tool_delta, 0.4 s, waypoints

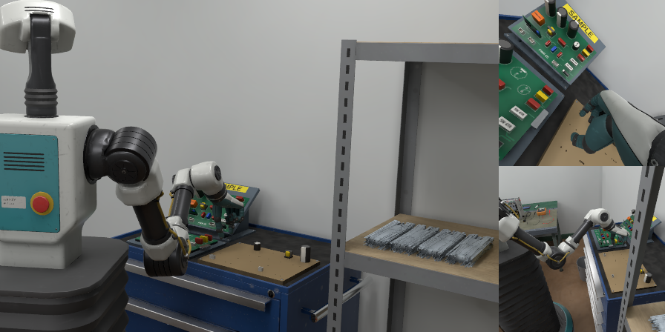R -56 532 1825, 8 100 -1, 50 -4 86, 22, tips 15 21 124, 15 72 126, 6 44 74, -10 40 66, -21 39 60. Base. Camera 590, 0 18 98, 100 -3 0

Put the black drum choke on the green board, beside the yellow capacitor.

R470522504503501550501t499500500i500500500m500500500r500500500l500500500 B500500500
